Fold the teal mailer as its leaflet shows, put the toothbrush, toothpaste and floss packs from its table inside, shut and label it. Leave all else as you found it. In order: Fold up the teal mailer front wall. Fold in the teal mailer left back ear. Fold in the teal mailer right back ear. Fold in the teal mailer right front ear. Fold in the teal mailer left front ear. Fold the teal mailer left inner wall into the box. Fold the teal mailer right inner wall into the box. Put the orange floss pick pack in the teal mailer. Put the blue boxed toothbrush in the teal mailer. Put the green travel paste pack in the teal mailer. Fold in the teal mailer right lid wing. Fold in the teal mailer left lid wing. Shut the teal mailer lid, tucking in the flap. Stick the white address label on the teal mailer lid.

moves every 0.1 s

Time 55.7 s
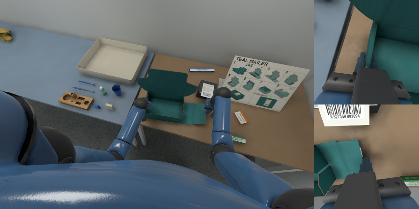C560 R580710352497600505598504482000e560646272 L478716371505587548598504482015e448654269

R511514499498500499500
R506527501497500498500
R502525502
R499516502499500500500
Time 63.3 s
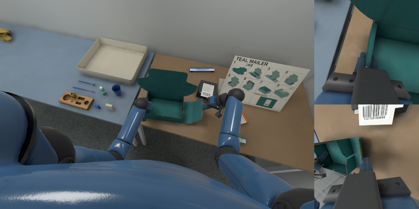C560 R569700354457589519589545489000e564647270 L478716371505587548598505483015e448654269

hold
R489489505500500498500
R477478507501500496500
R470476507501500497500
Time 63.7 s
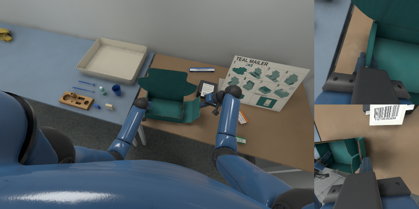C560 R562693356461590520590542489000e561647269 L477716371504587548598505483015e448654269

R468481506501500499524
R467490507
R468500508501500500540
R473506508502500500540
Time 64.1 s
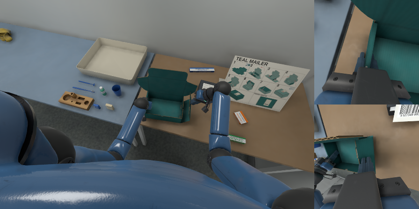C560 R548689359462590522591541490010e557648269 L478716371504587548598505483015e448654269

R478508507502500500540
R482511506503500500540
R486514506504500499540
R489517505504500499540
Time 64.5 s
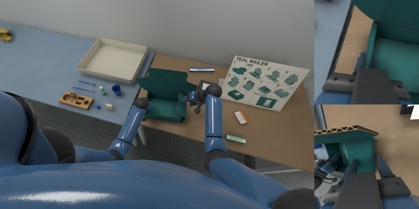C560 R541694361463589527591541492068e554649267 L478716371504587548598505483015e448654269

R490518505504500499529
R489518504503500499500
R488516504502500499483
R488511504502500498500
